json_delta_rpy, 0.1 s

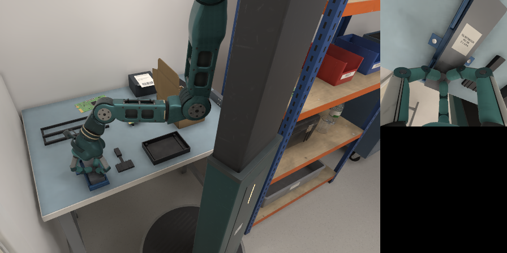R 271 271 854, 1 -2 -100, -30 -96 1, 16, tips 0 -16 135, 13 8 135, -16 9 135. Base. Camera -324 528 1555, 48 -61 -64, -75 -66 7

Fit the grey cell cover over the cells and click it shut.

{"arm": {"position": {"x": 0.5, "y": 0.3, "z": 4.5}, "grip": 0.14, "thumb": {"thumb_x": 0.0, "thumb_y": -1.9, "thumb_z": 0.4}, "index": {"index_x": 1.1, "index_y": 0.5, "index_z": 0.1}, "middle": {"middle_x": -1.0, "middle_y": 1.0, "middle_z": 0.0}}}
